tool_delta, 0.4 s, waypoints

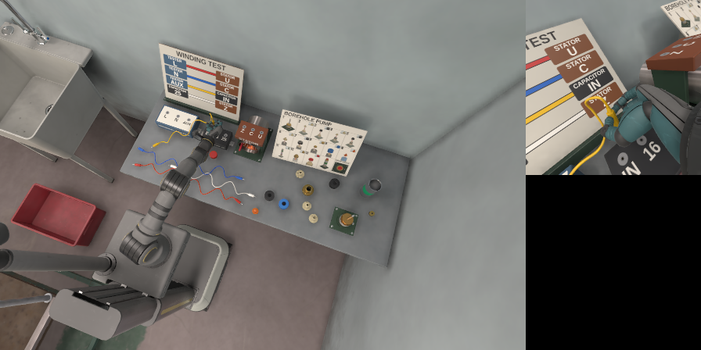R -222 1307 703, -31 37 88, 95 3 32, 2, tips 16 28 90, 16 49 91, 5 37 53. Base. Camera 1416, 2 95 31, 100 -2 0

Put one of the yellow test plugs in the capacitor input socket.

R477478510500495498499t501505498i501495497m500500500 B500500500
